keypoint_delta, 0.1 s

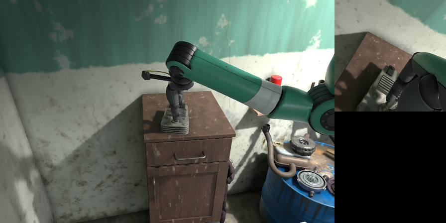R 26 440 740, 0 100 0, 7 0 100, 4, tips 18 40 153, 24 75 155, 9 55 79. Camera 1297, 0 50 86, 100 0 0

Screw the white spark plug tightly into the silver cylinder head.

R499499500502501495503501504t501499500i500501499m500500500
